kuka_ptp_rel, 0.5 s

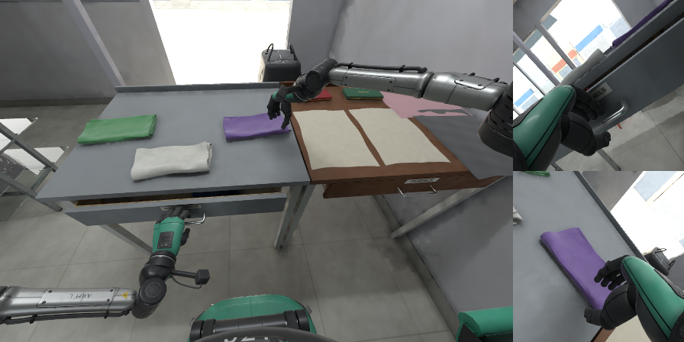R joints 104 37 -108 76 89 -37 14, 670 -132 892, 5 3 -100, 88 48 6, 46, tips 15 16 124, 21 77 125, 4 78 125, -12 78 122, -27 80 109. L joints 63 59 -122 123 -45 -80 122, 396 182 721, 57 -1 -82, -82 0 -57, 29, tips 15 -25 124, 21 -69 125, 4 -69 125, -13 -70 122, -28 -72 109. Torso joints 221. Base. Head -5 42. Camera 147 -7 1266, 63 -6 -77, -9 -100 1

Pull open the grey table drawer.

R: GRIP(46.4)
L: PTP_REL {A1 -1.02, A2 -1.40, A3 0.47, A4 -2.12, A5 0.14, A6 -0.27, A7 0.91}
L: GRIP(29.7)
